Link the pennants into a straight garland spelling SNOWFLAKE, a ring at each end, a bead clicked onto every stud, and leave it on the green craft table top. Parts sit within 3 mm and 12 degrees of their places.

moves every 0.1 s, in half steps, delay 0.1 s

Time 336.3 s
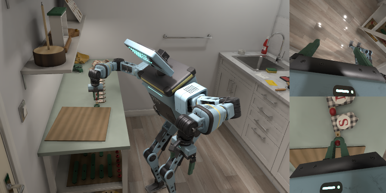C528 R411733669500600500598500521017e449682734 L550694453500600500443500582110e610644501

R499524506
hold
hold
hold
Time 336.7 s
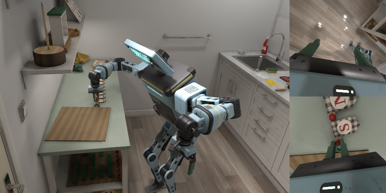C528 R411737671500600500598500518017e451681736 L550695453500600500443500582110e610644501

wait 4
R504508501
R506514501
R504518501
R502518500
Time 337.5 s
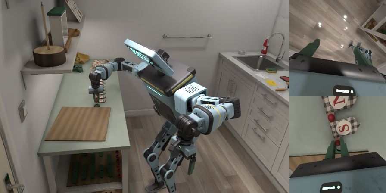C528 R412739671500600500598500519017e452681736 L550695453500600500443500582110e610644501

R502518500
R502518500
R500518500
R500522500
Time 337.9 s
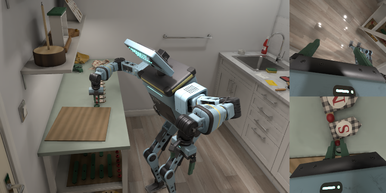C528 R412741671500600500598500518017e452682737 L551694453500600500443500582110e610644501

hold
hold
R500514500
R500508500
R500500500
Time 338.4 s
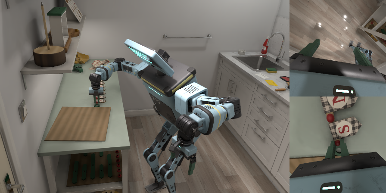C528 R412741671500600500598500518017e452682737 L551695453500600500443500582110e610644501

R500494500
R500494500
hold
hold
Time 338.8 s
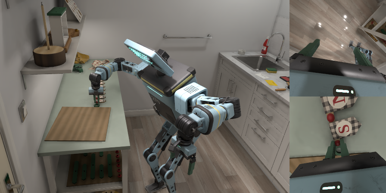C528 R412741671500600500598500519017e452682736 L550694453500600500443500582110e610644501

R500498500
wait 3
R498504500500496500500
R498506501500492500500
R498506501
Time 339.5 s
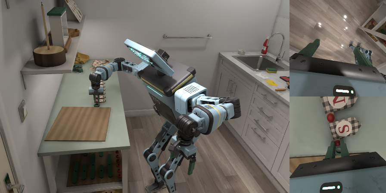C528 R412741671500600500598500520017e452682736 L550694453500600500443500582110e610644501

hold
hold
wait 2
R496500499
R494500499502502500500
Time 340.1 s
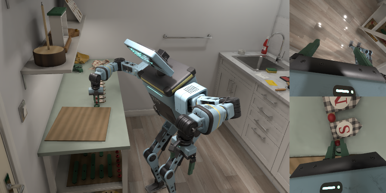C528 R411741671500600500598500522017e452682736 L550695453500600500443500582110e610644501

hold
hold
hold
hold
hold
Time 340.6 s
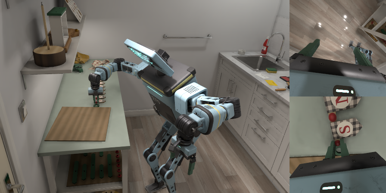C528 R411741671500600500598500521017e451682736 L550695453500600500443500582110e610644501

R500500500500500500516
hold
hold
hold
R500496500
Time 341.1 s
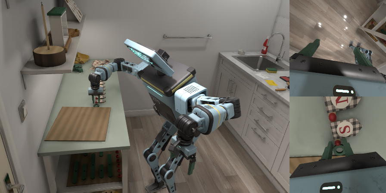C528 R411741671500600500598500521033e451682736 L550695453500600500443500582110e610644501

R500486500
R500476500
R500474500
R500480500
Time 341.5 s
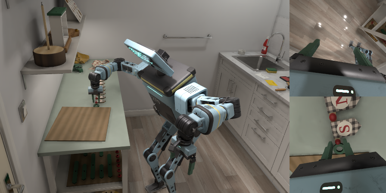C528 R410738671500600500598500521033e451682736 L550695453500600500443500582110e610644501

hold
hold
hold
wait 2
R500488500
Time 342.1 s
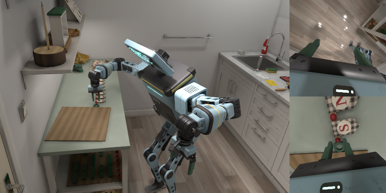C528 R410736671500600500598500521033e451681736 L550695453500600500443500582110e610644501

R500472500
R508452500
R520436503
R538426505
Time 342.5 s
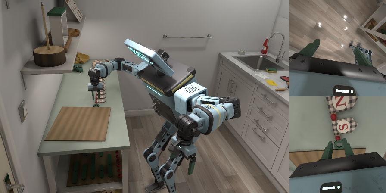C528 R411730671500600500598500521033e451681736 L550695453500600500443500582110e610644501

R553424509
R559432510
R555442511
R541458508
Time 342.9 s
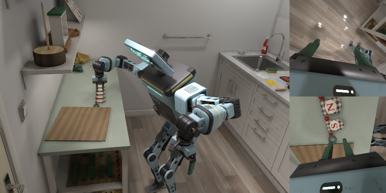C528 R421715673499600500598500521033e455677740 L550695453500600500443500582110e610644501

R526474504
R512488501
hold
hold
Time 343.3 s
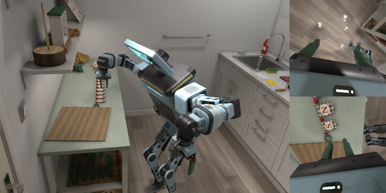C528 R428708674500600501598500521033e457675741 L550695453500600500443500582110e610644501

hold
hold
hold
hold
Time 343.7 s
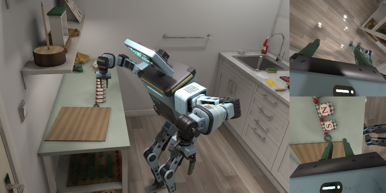C528 R428708674500600501598500521033e457675741 L550695453500600500443500582110e610644501

hold
hold
hold
hold
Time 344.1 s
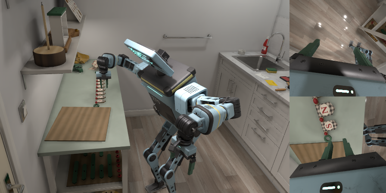C528 R428708674500600501598500521033e457675741 L550695453500600500443500582110e610644501

done
